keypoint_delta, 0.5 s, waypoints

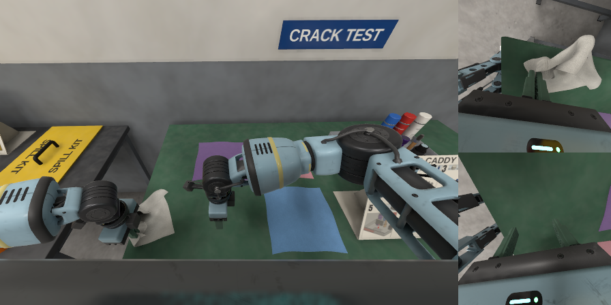R -30 537 247, -1 100 0, -1 0 100, 70. L -300 569 196, -1 100 0, 0 0 100, 3. Base. Head 0 46. Camera 641, 0 72 70, 100 0 0

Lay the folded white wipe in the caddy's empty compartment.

R500500500 L486525476499500521500500477 E500500
